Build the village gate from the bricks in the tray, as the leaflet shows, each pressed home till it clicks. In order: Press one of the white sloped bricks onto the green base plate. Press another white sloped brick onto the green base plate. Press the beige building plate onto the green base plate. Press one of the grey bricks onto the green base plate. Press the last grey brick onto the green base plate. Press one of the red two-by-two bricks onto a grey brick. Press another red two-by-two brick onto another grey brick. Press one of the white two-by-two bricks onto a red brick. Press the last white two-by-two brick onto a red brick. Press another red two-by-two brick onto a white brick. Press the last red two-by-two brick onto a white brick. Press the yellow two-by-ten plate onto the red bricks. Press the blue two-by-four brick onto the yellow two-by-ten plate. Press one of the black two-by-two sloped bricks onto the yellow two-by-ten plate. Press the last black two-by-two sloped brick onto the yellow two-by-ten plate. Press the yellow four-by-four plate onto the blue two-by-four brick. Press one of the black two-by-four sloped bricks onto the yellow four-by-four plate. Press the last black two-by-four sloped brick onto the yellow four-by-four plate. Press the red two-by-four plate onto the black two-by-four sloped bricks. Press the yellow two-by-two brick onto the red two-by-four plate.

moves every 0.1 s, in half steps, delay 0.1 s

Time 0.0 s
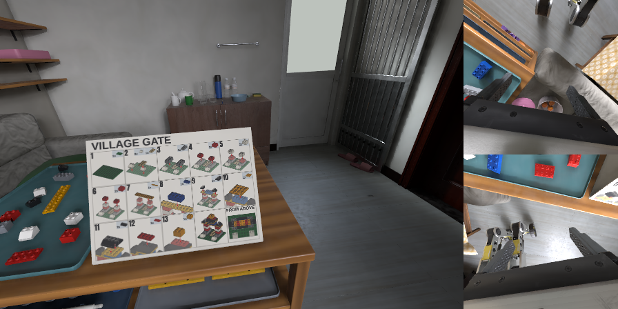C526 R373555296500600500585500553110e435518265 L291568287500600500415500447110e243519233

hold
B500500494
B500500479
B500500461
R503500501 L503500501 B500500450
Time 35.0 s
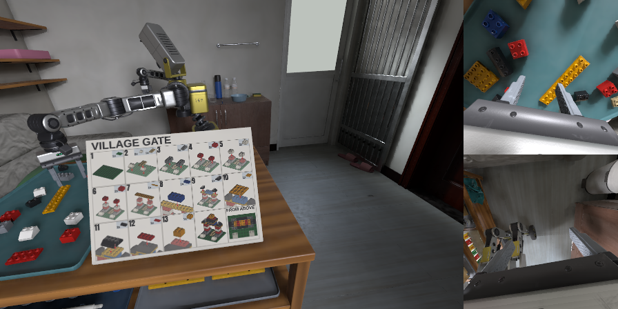C526 R331564637500600500476500597110e380526687 L342589401500600500428500431062e363538471

B533498455
L503500498 B521499471
R502498499 B509500488
R501498497 L507500496
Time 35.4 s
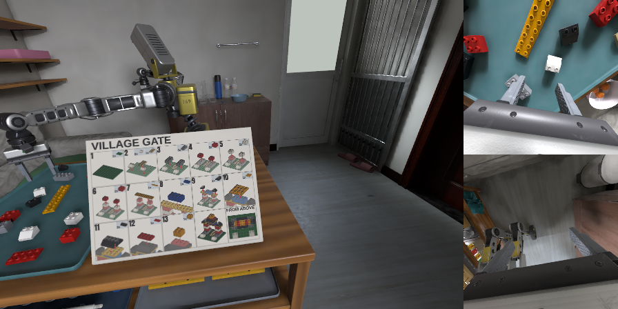C526 R328564645500600500487500599110e383526689 L311589410501600500420500440062e336538477

hold
hold
hold
hold
hold
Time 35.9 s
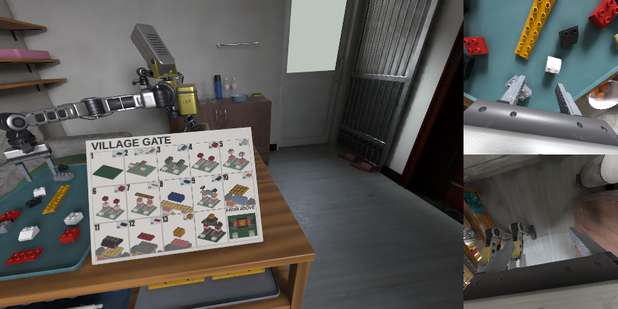C526 R328564644500600500487500599110e382526689 L312589409500600500420500440062e336538477

L502500478
L501500458
L502500451
L500498459500502500500
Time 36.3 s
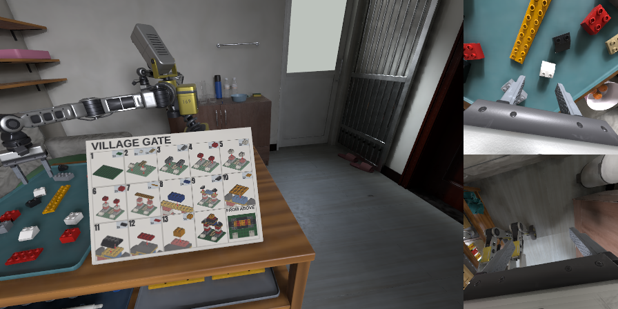C526 R328564644500600500487500599110e382526689 L312589403500600500420501440062e338537472

L501498477
L501500490
hold
hold
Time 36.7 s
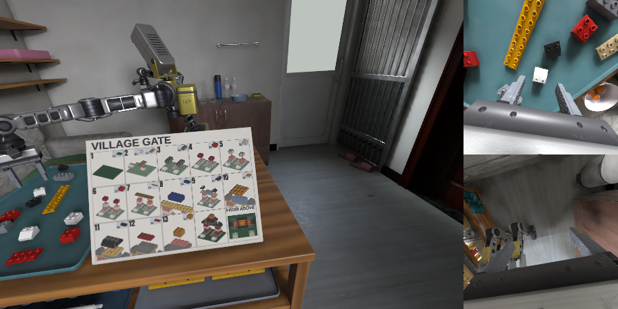C526 R328564644500600500487500599110e382526689 L312589399500600500420501440062e342536465

L499524503498498501500
L498546505
L500548504500498500500
L501536502
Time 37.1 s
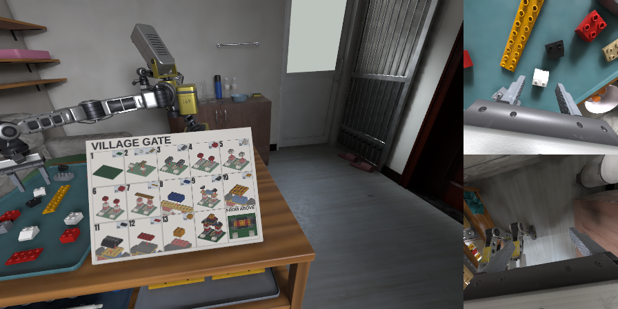C526 R328564644500600500487500599110e382526689 L312595400500600500420500440062e341539466

L500526500
L500518500
L500510500
L500506500
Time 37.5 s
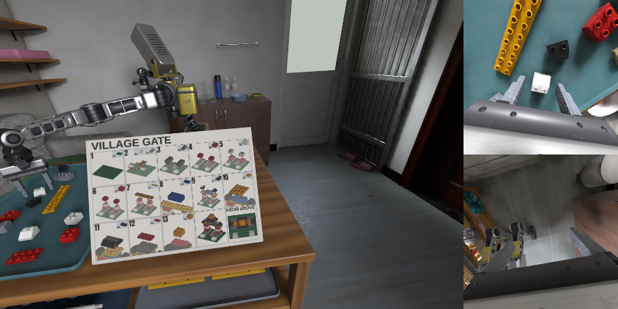C526 R328564644500600500487500599110e382526689 L312600400500600500421500439062e341542466

hold
hold
L500500500500500500460
L500500500500500500460
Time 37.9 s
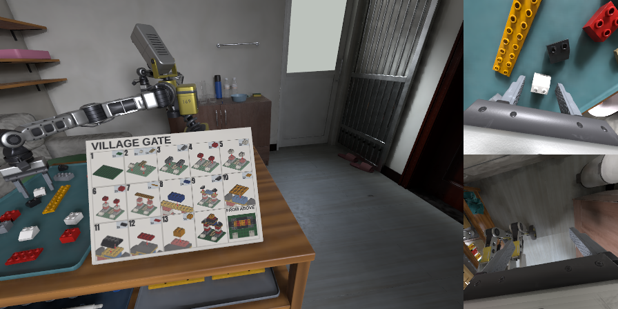C526 R328564644500600500487500599110e382526689 L312601400500600500420500439059e341543466

L500500500500500500460
L500500500500500500490
L500500500500500500490
L500500500500500500490
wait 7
L503498501
hold
L500500500
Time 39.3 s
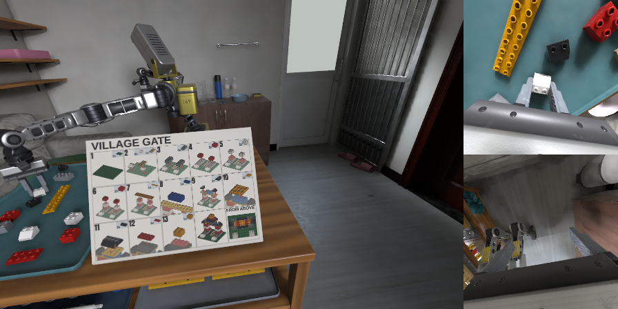C526 R328564644500600500487500599110e382526689 L312601400500600500420500439030e341543466

hold
L500496500
L505476502
L515456503500504500500
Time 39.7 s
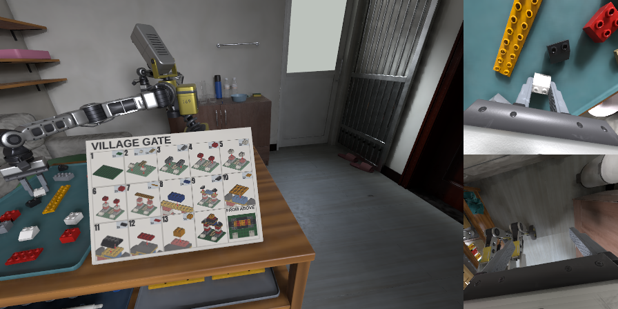C526 R328564644500600500487500599110e382526689 L312601400500600500420500439030e341542466

L548456507500512500500
L581468514500518500500
L603484520500522500500
L610492520500524500500
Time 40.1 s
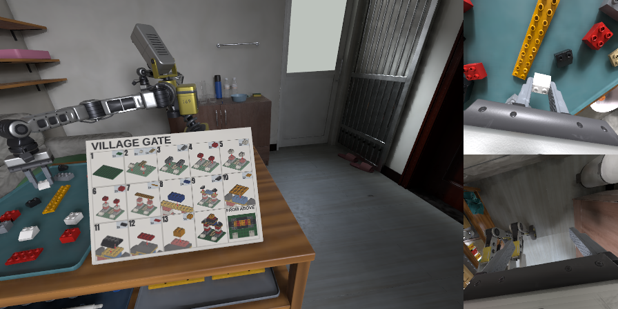C526 R328564644500600500487500599110e382526689 L322593401499600500416499445030e338539472

L612498519502524499500
L612500519502522499500
L610500520501522497500e501518502
L610498520501524497500
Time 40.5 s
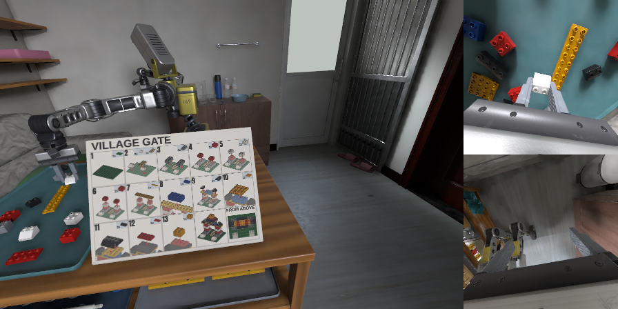C526 R328564644500600500487500599110e382526689 L345591405499600500408499460030e336540477

L612498519501524497500
L612498519500522500500
L612500519500522500500
L612500519502524499500
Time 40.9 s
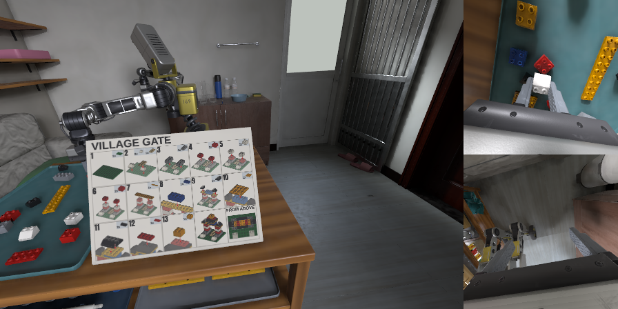C526 R328564644500600500487500599110e382526689 L369591410499600500403499476030e337543474

L612498519502524499500
L610498520500522500500
L610498520499522498500
L609498519499524498500e543492441
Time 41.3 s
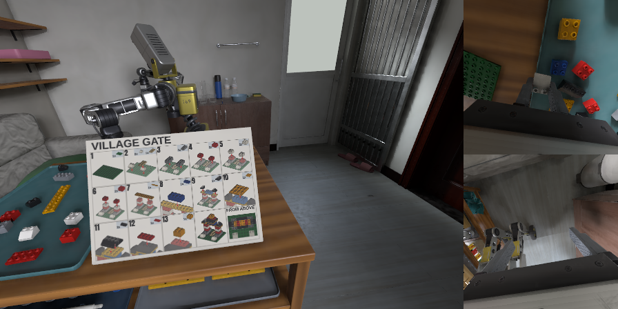C526 R328564644500600500487500599110e382526689 L393591414499600500400499493030e342544464

L602498518502522499500e544480443
L592498517502520499500e549480445
L576498512499516498500e541494458
L554500511500512500500
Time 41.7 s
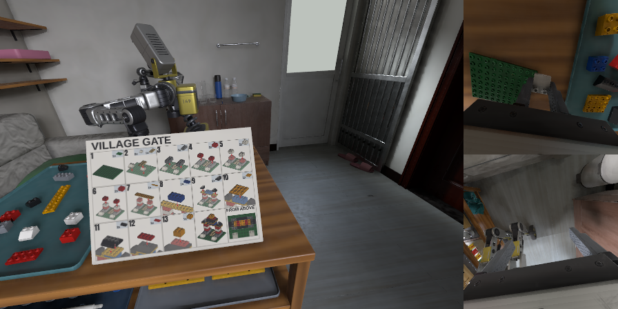C526 R328563644500600500487500599110e382526689 L414590417499600500400499509030e352541452

L528498505
hold
hold
hold
